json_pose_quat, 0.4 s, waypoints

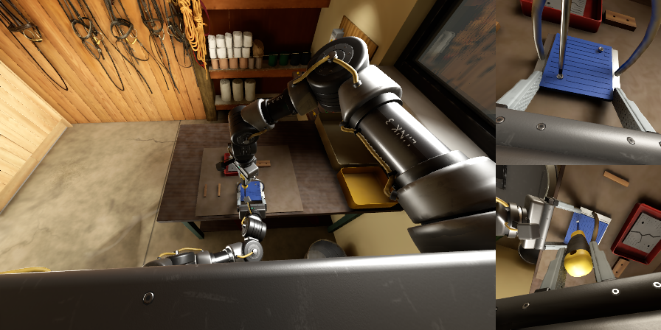R 474 -5 213, 0 0 -100, 83 56 0, 32. L 458 -33 34, 82 0 -57, 1 -100 1, 101. Base. Head -2 55. Camera 122 -3 819, 57 -2 -82, -4 -100 0
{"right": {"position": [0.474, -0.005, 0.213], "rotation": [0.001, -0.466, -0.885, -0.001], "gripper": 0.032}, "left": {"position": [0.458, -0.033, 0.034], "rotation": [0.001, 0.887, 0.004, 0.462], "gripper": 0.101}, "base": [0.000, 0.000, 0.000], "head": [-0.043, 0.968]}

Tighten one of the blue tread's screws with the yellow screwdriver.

{"right": {"position": [0.474, -0.004, 0.210], "rotation": [0.001, -0.465, -0.886, 0.000], "gripper": 0.000}, "left": {"rotation": [0.001, 0.886, 0.004, 0.463], "gripper": 0.091}}
